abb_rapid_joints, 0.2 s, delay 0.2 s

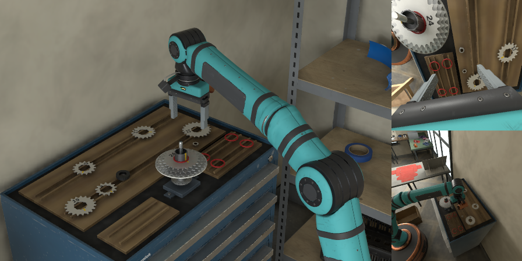R joints 39 19 62 0 100 71, 660 -479 138, 0 0 -100, 94 -34 0, 93. Camera 216 1048 1073, 23 -82 -52, -96 -26 -1
MoveAbsJ [38.7,18.5,61.8,0.1,99.7,71.5], vmax, fine, tool0;
g_MoveTo 93.4;

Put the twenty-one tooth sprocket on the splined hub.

MoveAbsJ [43.7,26.1,55.8,0.3,97.7,63.5], vmax, fine, tool0;
